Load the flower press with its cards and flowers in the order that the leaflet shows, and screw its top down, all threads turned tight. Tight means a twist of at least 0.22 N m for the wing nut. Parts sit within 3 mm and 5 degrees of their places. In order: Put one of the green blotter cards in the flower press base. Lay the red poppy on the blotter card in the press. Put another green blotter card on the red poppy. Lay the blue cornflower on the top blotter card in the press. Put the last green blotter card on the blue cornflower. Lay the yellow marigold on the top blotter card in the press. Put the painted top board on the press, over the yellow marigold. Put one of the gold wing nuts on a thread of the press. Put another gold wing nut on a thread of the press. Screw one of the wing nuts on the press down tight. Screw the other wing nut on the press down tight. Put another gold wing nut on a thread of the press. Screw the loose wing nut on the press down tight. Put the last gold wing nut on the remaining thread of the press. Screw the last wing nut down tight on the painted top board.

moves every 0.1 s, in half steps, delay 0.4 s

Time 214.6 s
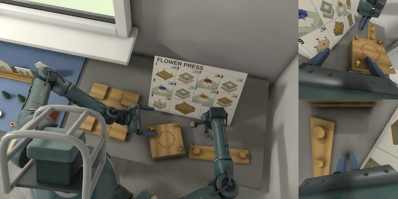C565 R567829370500600500462500592012e564761294 L507825381587549508510499401110e396768403

R454476479499392502500e509488484 L497522503
R449488476500392500500e509488486
R448496473500394500500
R446500472499392502500 L495522503
R446502472499392502500 L495522503506498506500
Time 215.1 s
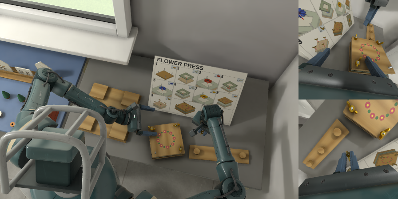C565 R557817365500600500409500542012e567755290 L508825381587548506509497400110e396769403

R444502472499392502500
R444502472499394502500e504490495
R446500472499394502500
R446500472500392500500
R446500472500392500500
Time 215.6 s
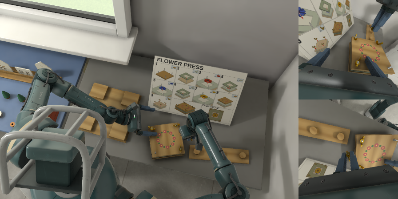C565 R543816358500600501415500447012e569754286 L508825381588548506509496400110e396769402

R445500474499392502500
R445500474499392502500
R446500472499392502500e498490514
R451502476499394502500e496488518
R456504480499394502500e496490518
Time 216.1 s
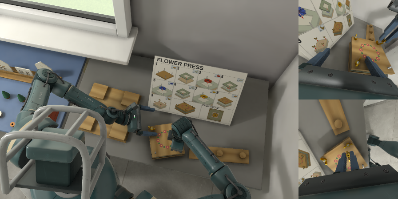C565 R528816350500600500497500400012e569753287 L508825381588548506509496400110e396769402

R465508485499392502500
R473510487501392503500
R480510491501392503500
R485510495502398501500
R490506497500420500500
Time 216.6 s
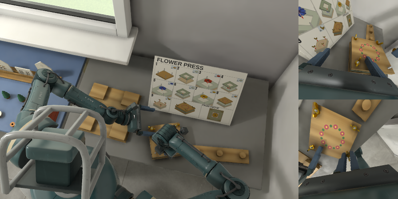C565 R515817343500600500582500442012e568750291 L508825381588548506509496400110e396769402

R492504498500446500500
R496502499499472502500
R500502500
R504502501500498500500
hold
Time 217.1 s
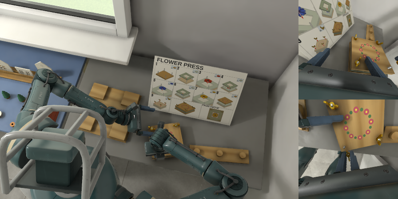C565 R510819341500600500598500519012e567750293 L508825381588548506509496400110e396769402

hold
hold
hold
R499500502
hold
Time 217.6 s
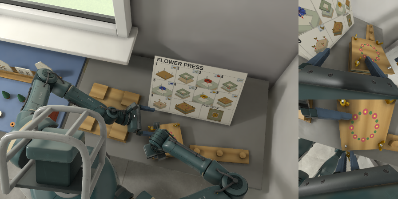C565 R510820340500600500595500532012e567749293 L508825381588548506509496400110e396769402

R499502504
R498502508
R497504510
R497504510
R497504510
R496504511
R496504511
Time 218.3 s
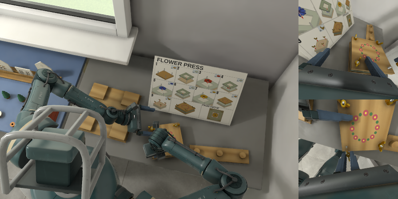C565 R509820342500600500595500532012e567750295 L508825381588548506509496400110e396769402

R496504511
R497504510
R497506510
R498506506
R500508500
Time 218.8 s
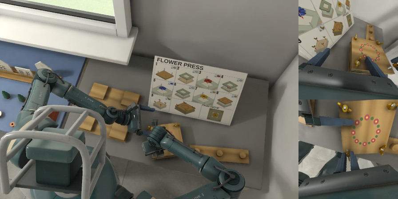C565 R508821344500600500595500532012e566750297 L508825381588548506509496400110e396769402

R501510498
R501510498
R500510500
R500512500
R500512500
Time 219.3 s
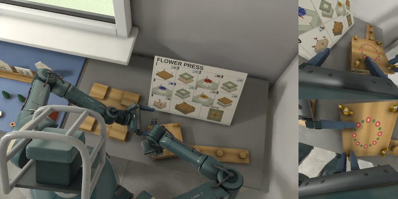C565 R508822345500600500595500532012e565751298 L508825381588548506509496400110e396769402

R500512500
R500500500 L502502501500500500500
L502502501
hold
hold
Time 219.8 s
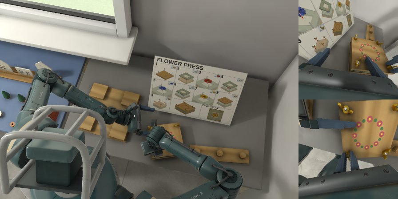C565 R508824345500600501595500532012e565752298 L508825381588548506509496400110e396769402

hold
hold
R500500500500508500507 L497506503505500504500
R500500500500518500500 L494512505510498507500
R500500500499536502500 L494516505
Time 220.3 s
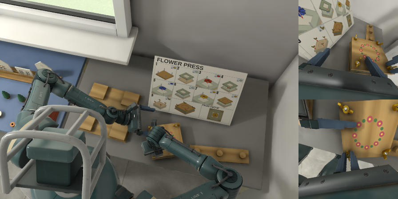C565 R508824345500600500595500532012e565752298 L508825381588548506509495401110e396769402

R500500500500556500500 L493520502
R500502500498580499500 L494522505
R500502500498600499500
R500502500498612499500
R500502500500614500500
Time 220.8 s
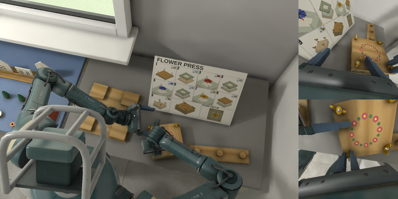C565 R508824345500600500600500507012e565754297 L508825381587549507510498400110e396768403

R500502500500614500500
R500502500498612499500
R500502500498612499500e493522496
R500502500498614499500
R500502500498614499500
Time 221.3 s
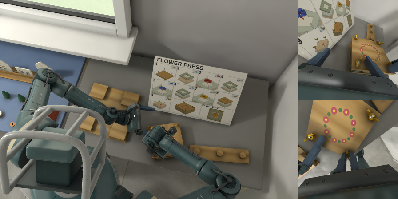C565 R508824345500600501561501421012e564760295 L508825381587548507510497400110e396769403

R499502502498614499500
R499502502498614499500
R499502502498614499500e492524493
R499502502500612500500
R499502502500612500500
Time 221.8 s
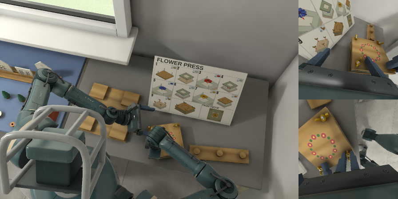C565 R508824345500600500463500407012e562767292 L508825381587548507510497400110e396769403

R501502503500614500500
R501502503500614500500
R501502503501614498500e488526492
R501502503499614497500
R501502503498614499500
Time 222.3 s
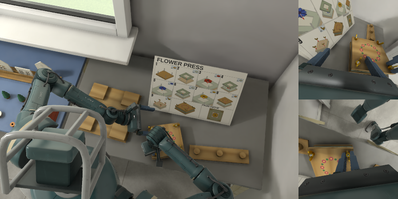C565 R508824345500600500404500474012e560772290 L508825381587548507510497400110e396769403

R501502503500614500500
R502502501501612498500e484524491
R502502501501612498500e495508496
R502502501499614497500
R502502501499610497500
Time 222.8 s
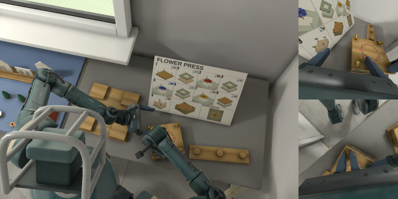C565 R507824345499600499429500570012e557780288 L508825381587548507510497400110e396769403

R502502501501588498500
R502502501500562500500e489514494
R502502501500532500500
R502502501500512500500
hold
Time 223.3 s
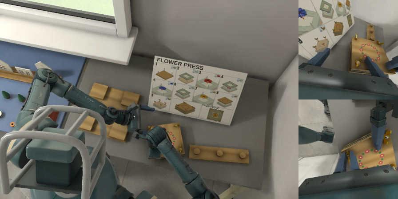C565 R507824345500600500520500598012e553786286 L508825381587548507510497400110e396769403

hold
R502502501500478500532
R502502501500454500500
R502502501500426500500
R501502503500404500500
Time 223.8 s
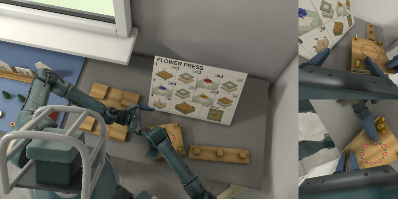C565 R507824345500600500541500591012e551788285 L508825381587548507510497400110e396769403

R499500502499392502500e524464512
R500500500499390502500
R500500500499388502500
R499502502499388502500
R501500503500390500500
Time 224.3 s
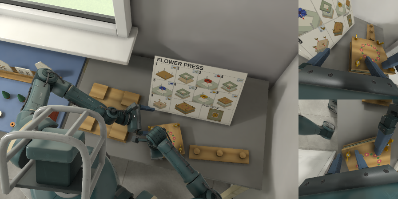C565 R508825345500600500482500598044e554784287 L508825381587548507510497400110e396769403

R502500501500390500500
R500500500499390502500e515468511
R499502502499390502500
R501502503499388502500
R500500500499388502500
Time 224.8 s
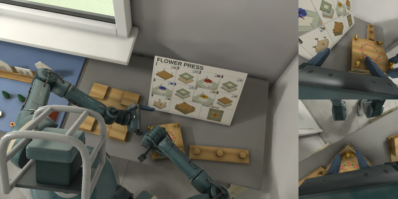C565 R508825345500600500404500527044e559774290 L508825381587548507510497400110e396769403

R500500500499390502500
R500500500500390500500
R502500501500390500500e507470511
R499500502501388503500
R499502502499388502500
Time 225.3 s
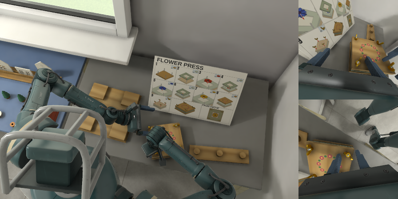C565 R507825345500600500426500433044e562767293 L508825381587548507510497400110e396769403

R500502500499390502500
R502500501499390502500
R502500501501390503500
R500500500502388501500e505472510
R502500501500388500500
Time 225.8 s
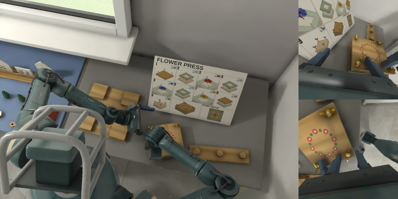C565 R507825345500600500518500402044e564761295 L508825381587548507510497400110e396769403

R501500503500390500500
R501502503499390502500
R500502500499390502500
R502500501499394502500
R500500500499414502500
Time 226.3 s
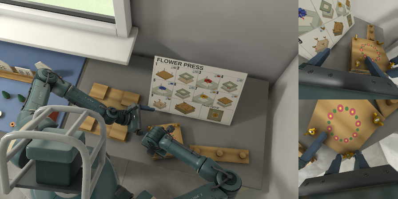C565 R508825345500600500589500454044e565755297 L508825381587548507510497400110e396769403

R502500501500442500465
R499500502500488500500
R499500502500532500500
R502502501500572500500e502506494
R502502501500598500500
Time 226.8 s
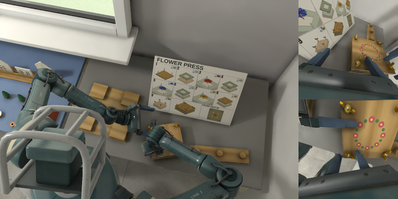C565 R508825345500600500590500543044e565750299 L508825381587548507510497400110e396769403

R500502500500608500500
R500502500500610500500
R500502500498612499500
R500502500498612499500
R500502500499610497500
